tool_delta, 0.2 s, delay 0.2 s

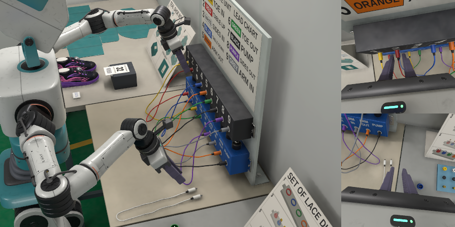R 6 1032 1088, 49 86 15, 27 1 -96, 26. L 42 964 1660, 36 93 9, 25 0 -97, 26. Base. Camera 2047, -1 58 81, 100 2 0

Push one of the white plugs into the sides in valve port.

R498437572504514491500 L432479450500502499500 B500500500
